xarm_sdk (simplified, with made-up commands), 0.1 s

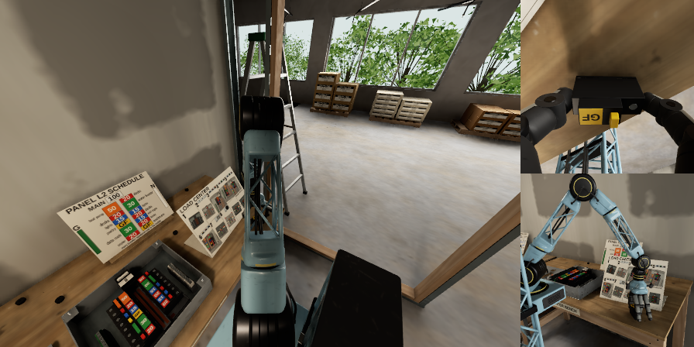R 370 -447 45, -18 5 -98, -62 -78 7, 69, tips 0 -47 176, 30 122 159, 0 46 178, -30 119 162. Base. Camera -13 128 836, 44 -70 -56, -84 -53 0
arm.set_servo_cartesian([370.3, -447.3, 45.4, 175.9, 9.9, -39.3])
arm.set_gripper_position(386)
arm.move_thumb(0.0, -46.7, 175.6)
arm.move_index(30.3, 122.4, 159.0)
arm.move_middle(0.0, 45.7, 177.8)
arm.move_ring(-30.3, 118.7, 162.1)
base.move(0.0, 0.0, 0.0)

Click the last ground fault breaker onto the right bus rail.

arm.set_servo_cartesian([370.3, -447.3, 45.7, 175.9, 9.9, -39.3])
arm.set_gripper_position(305)
arm.move_thumb(0.0, -18.2, 168.8)
arm.move_index(30.3, 126.2, 154.9)
arm.move_middle(0.0, 1.7, 164.7)
arm.move_ring(-30.3, 121.5, 159.4)
